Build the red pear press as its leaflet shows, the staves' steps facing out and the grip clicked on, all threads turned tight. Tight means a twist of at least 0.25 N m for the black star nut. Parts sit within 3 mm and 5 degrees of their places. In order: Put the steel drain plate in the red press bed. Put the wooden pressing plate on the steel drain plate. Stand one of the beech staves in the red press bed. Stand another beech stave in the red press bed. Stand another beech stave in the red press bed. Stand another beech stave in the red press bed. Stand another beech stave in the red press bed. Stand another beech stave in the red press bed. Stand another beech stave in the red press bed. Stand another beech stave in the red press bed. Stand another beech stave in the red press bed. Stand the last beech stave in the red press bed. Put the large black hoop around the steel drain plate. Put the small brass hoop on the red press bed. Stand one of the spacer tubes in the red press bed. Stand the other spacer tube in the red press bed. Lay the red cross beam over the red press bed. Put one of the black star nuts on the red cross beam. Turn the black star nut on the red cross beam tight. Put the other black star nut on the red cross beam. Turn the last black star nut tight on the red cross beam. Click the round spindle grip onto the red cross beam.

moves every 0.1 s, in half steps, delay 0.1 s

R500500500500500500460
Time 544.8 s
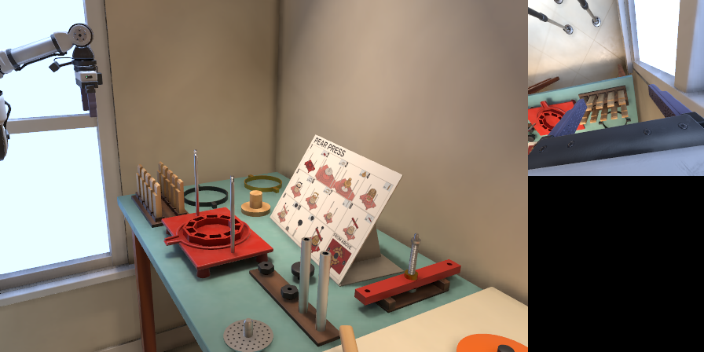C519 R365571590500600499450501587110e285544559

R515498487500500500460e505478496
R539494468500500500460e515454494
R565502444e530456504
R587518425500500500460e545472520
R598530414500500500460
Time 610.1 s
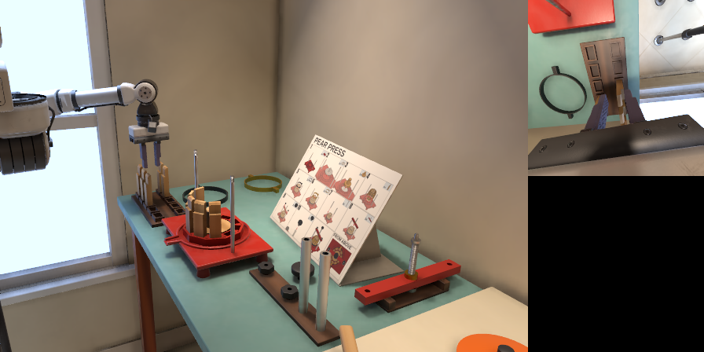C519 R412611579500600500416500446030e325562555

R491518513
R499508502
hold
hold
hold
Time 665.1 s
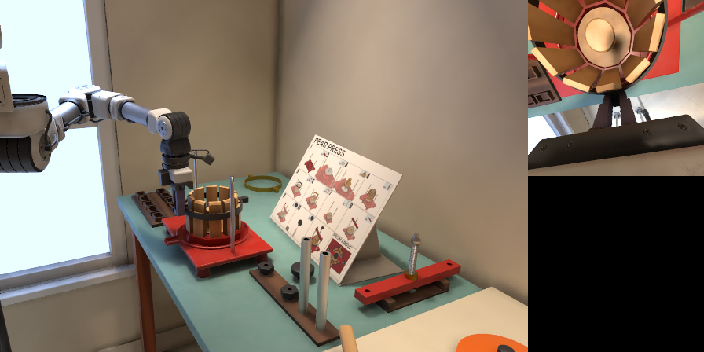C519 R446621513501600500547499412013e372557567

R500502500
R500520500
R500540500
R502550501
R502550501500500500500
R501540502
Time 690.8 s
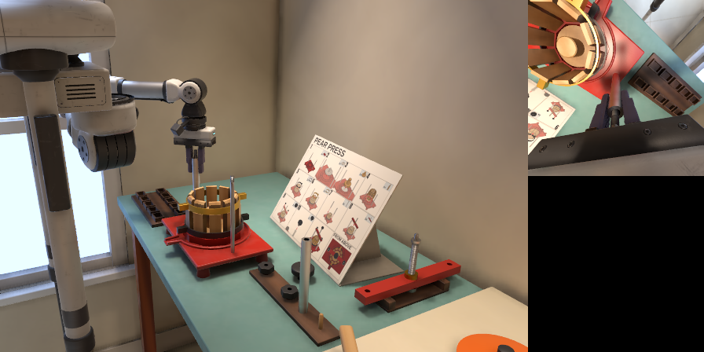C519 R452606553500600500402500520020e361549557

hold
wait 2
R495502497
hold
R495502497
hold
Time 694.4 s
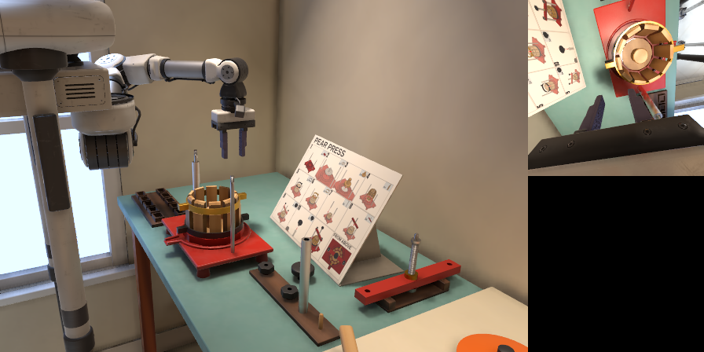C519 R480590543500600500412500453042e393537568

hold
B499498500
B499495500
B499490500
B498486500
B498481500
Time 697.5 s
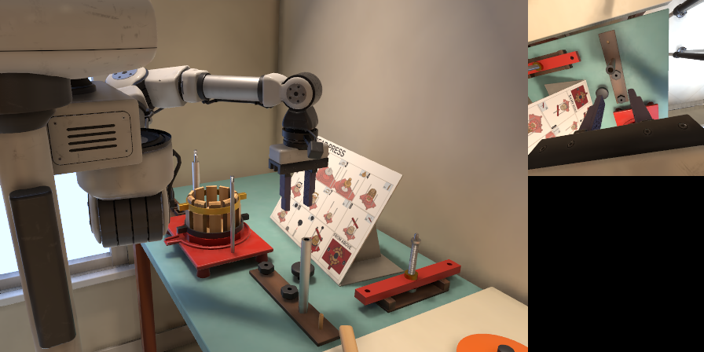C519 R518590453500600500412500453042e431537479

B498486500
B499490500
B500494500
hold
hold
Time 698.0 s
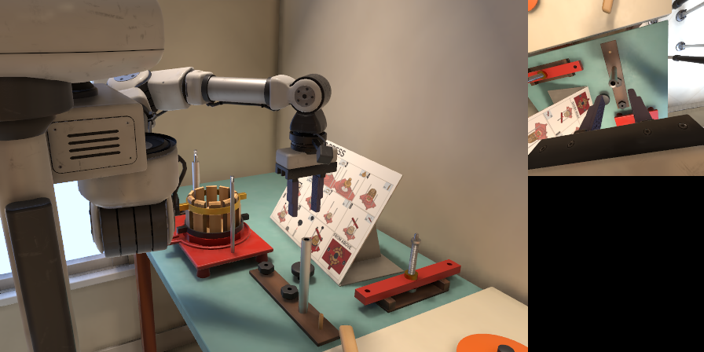C519 R521590447500600500412500453042e434537473

hold
hold
hold
R502520499
R502540501
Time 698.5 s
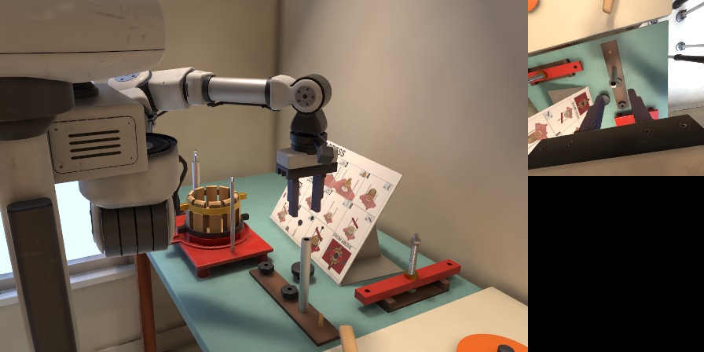C519 R521590447500600500412500453042e434537473

R502552501
R502548499
R500536500
R500520500
R500508500
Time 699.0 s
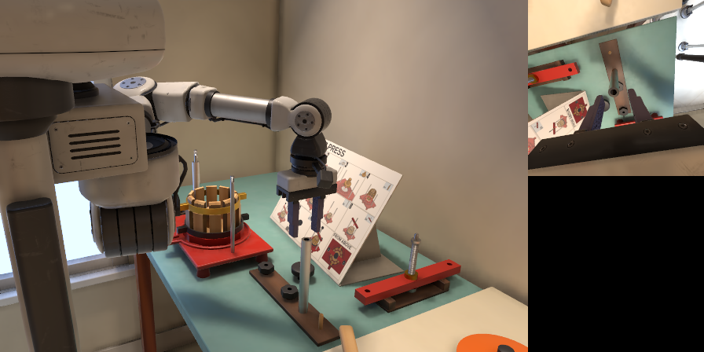C519 R522602447500600500412500453042e435541474

hold
hold
R500500500
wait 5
R504524501
R506548500
R506558500
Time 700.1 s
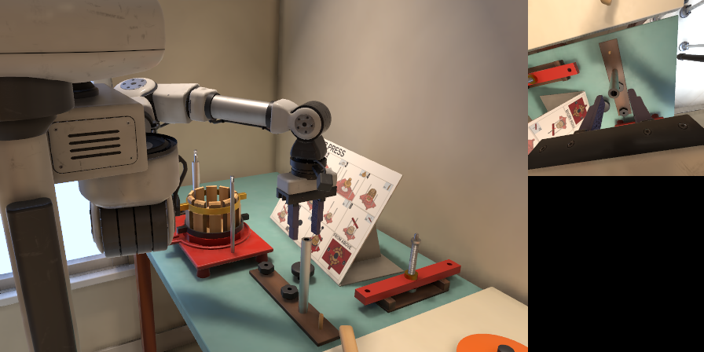C519 R522604447500600500412500453042e436542475

R502550499
R500530500
hold
hold
R500500500502500499460
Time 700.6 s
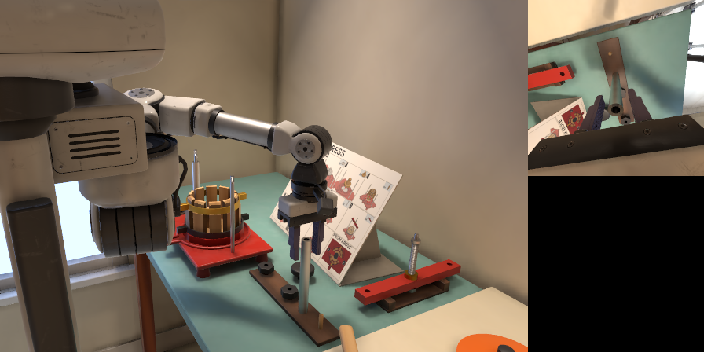C519 R523614447500600500412500453042e437547476

R500500500502500499460
R500500500500500500460
R500500500500500500465
hold
hold
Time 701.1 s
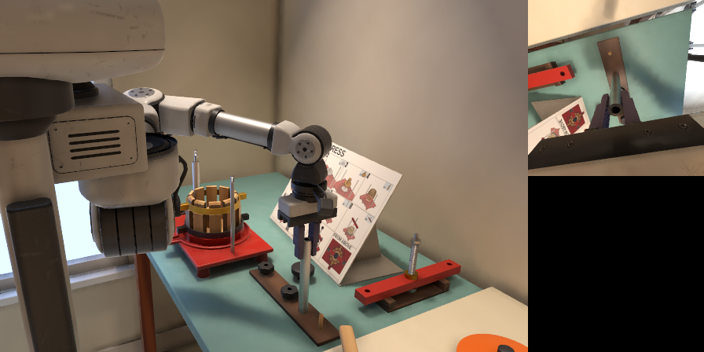C519 R523614447500600500412500453020e437547476

hold
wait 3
R500466500
R500430500
R495398506
R487384514
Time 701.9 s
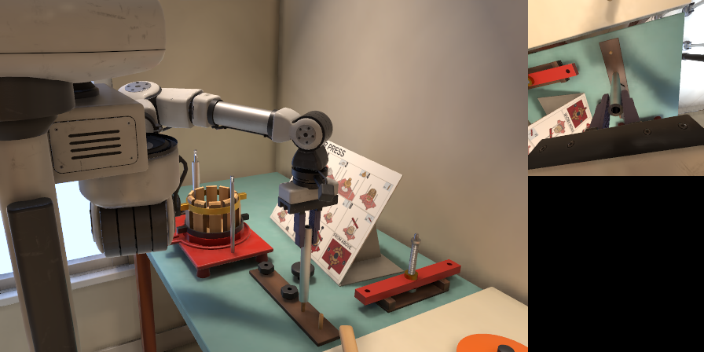C519 R523605447500600501412501453020e437543475

R469386538
R451398562
R439406576
R436408581
R435412583
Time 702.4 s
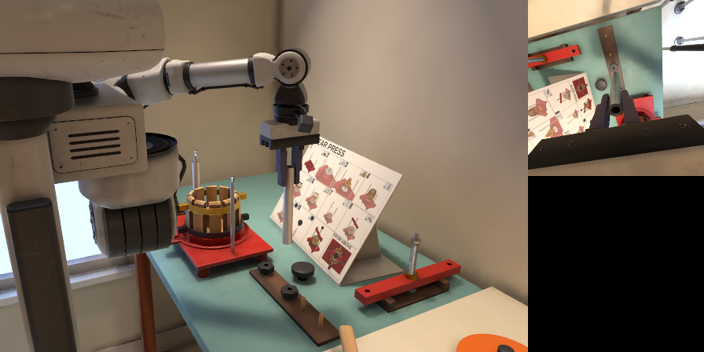C519 R512577460501600500412501453020e424536469

R433414586
R431418586
R430420589501500502500e471474473
R428426591e478470473
R427438592e484480482
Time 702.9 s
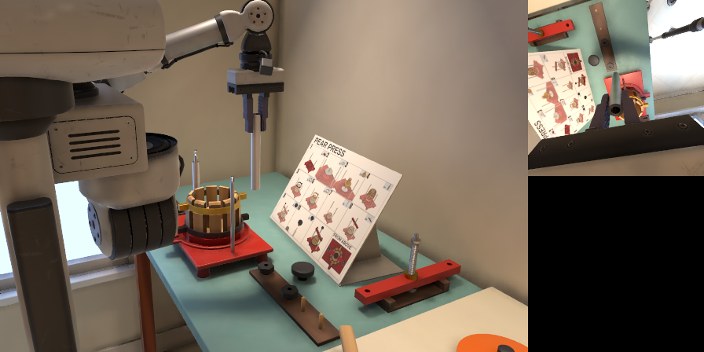C519 R492553485500600500412500453020e413531461

R435472583e483492486
R448504567e482498488
R470516540
R488514516
R497508505
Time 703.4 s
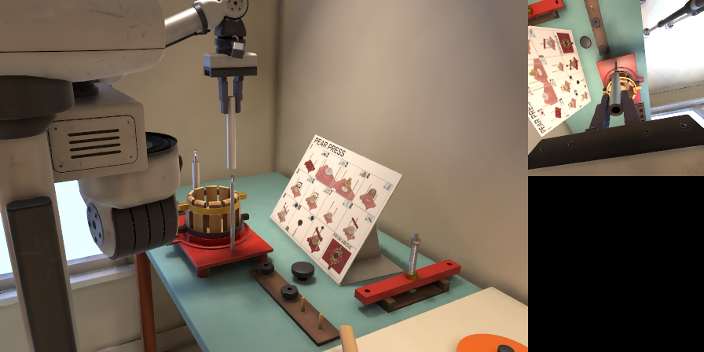C519 R481551499500600500412500453020e409530459

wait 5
R500500500
hold
hold
R502504493
R504506486
R506506484
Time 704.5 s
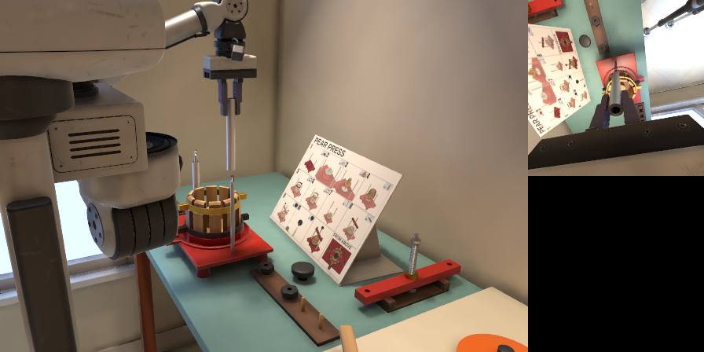C519 R481553499500600500412500453020e409531459

R504504486
R503504489498500501500
R502504493
R501510498
R500518500
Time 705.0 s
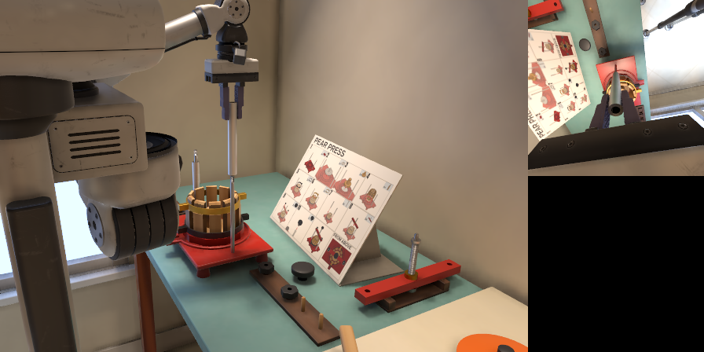C519 R482554496500600500412500453020e408531459

R498524501
R498528501
R501538502e491508496
R501546504e490504493
R500544506
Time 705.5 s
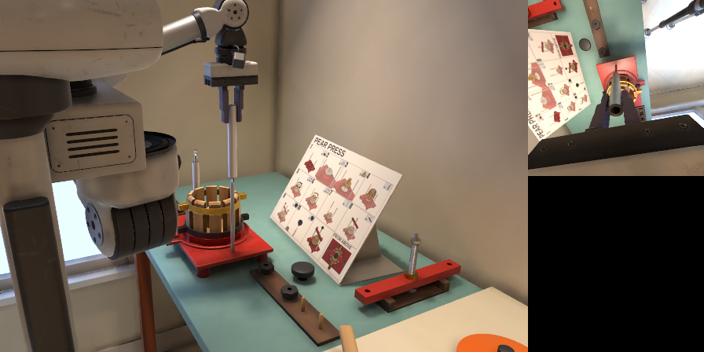C519 R482556495501600501412501453020e407532458

hold
hold
R501528504
R501524504
R501506504
R500486506
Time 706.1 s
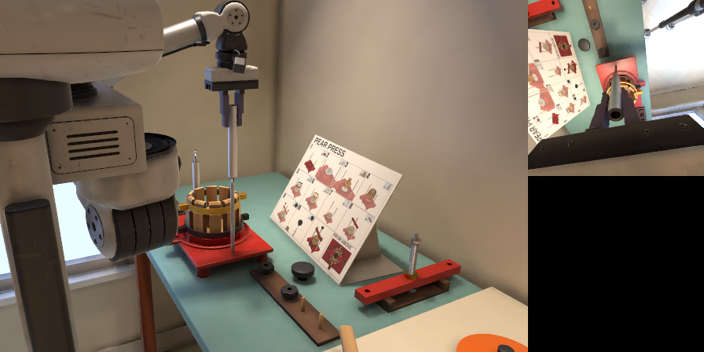C519 R482558495500600500412500453020e407532458

R495472512
R490468515e508498506
R490482515e504506507
R493496512e502506506
R496500507
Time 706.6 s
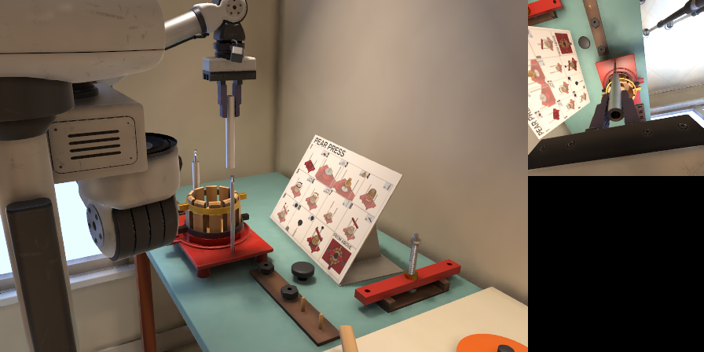C519 R481553499500600499412500453020e408531459

hold
hold
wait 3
R505498494502500499500
R507498490
R508498485
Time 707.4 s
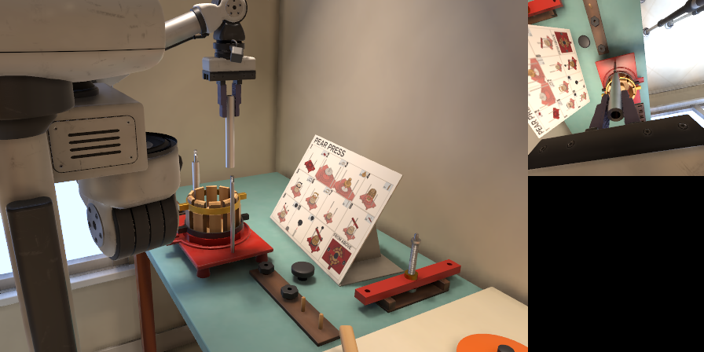C519 R481553498500600500412500453020e408531459

R507500488
R505500490
hold
R501508498
R500518500
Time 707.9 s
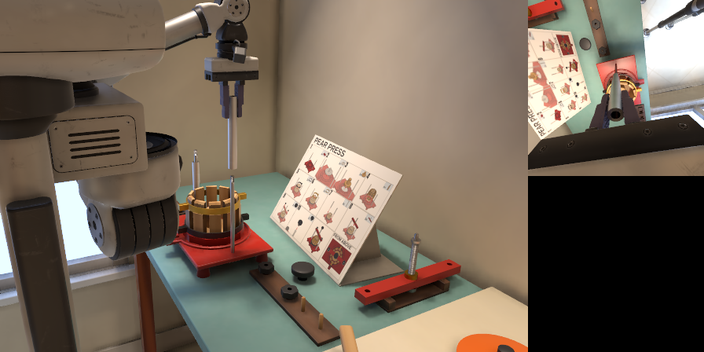C519 R482553496500600501412500453020e408531459

R500524500
R500524500
R500524500e493504496
R500522500e491496492
R499514498e494496493
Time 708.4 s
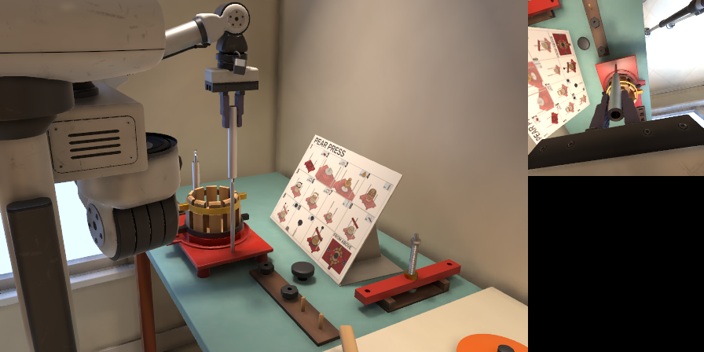C519 R482559496500600501412500453020e407533459

hold
hold
hold
R500528500
R500558500
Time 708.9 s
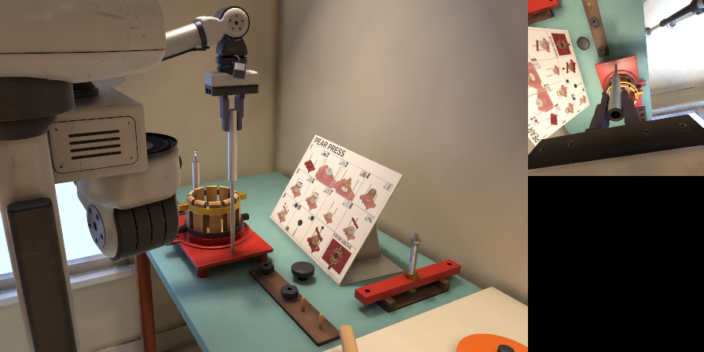C519 R482561496500600501412501453020e406533458

R498580501
R498588501
R500592500
R500592500
R498592499
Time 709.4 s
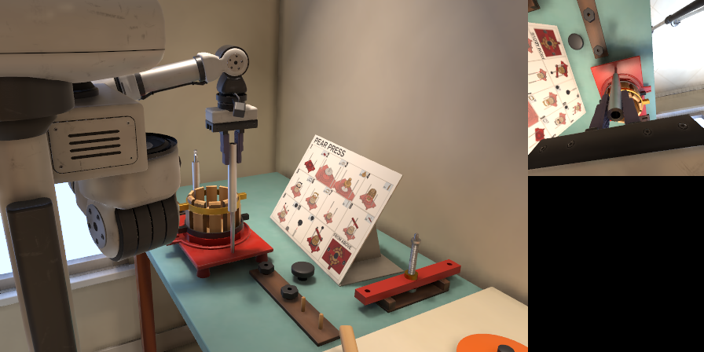C519 R482583496500600501412501453020e402543459

R498592499
R499584498
R499570498
R499550496
R499532496
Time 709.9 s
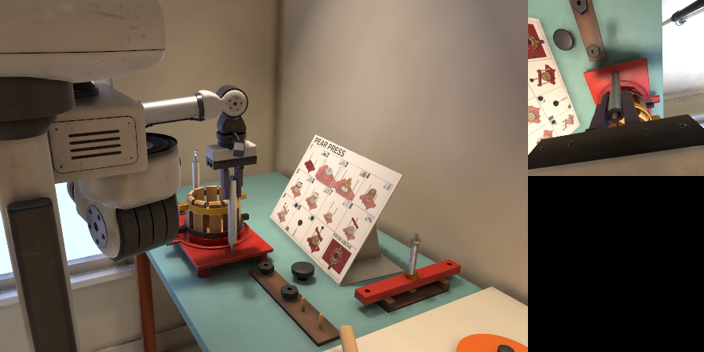C519 R482604496500600500412500453020e399554460

R499516496
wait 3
R499500496
R499502496
hold
R499502496
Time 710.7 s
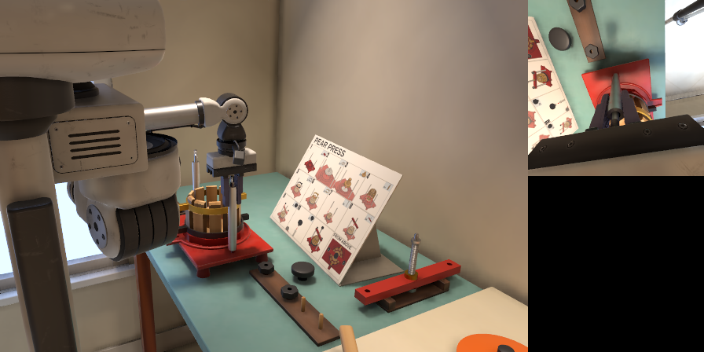C519 R482607496500600500412500453020e399556460

hold
hold
R499500496501500502516
hold
hold
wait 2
